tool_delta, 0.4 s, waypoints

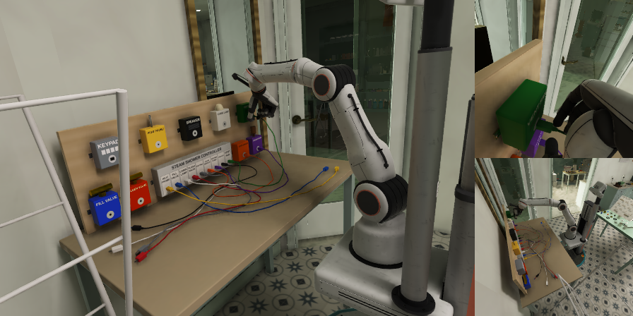R 60 270 1451, -32 91 27, 65 0 76, 11, tips 24 44 154, 25 91 157, 9 61 104, -14 57 94, -30 55 84. Base. Camera 485, -3 30 95, 99 10 0

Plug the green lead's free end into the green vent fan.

R499500498500500500499t500500500i500499500m500501501r500500500l500500500 B500500500
